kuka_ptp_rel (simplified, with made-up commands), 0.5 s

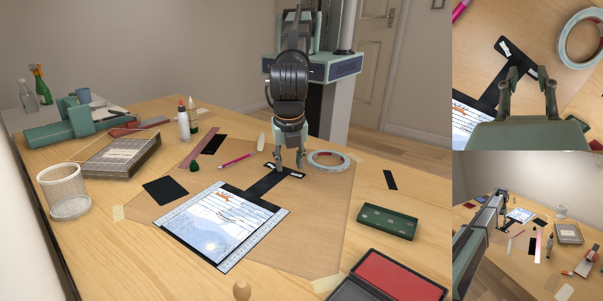R joints -36 85 166 176 2 -101 -16, 642 436 32, -25 -14 -96, -77 63 11, 38. Torso joints 582. Camera 1151 822 382, -56 -70 -44, -76 64 -5

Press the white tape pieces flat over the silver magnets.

PTP_REL {A1 -0.55, A2 0.11, A3 -3.3, A4 -3.3, A5 -1.31, A6 2.89, A7 -9.19}
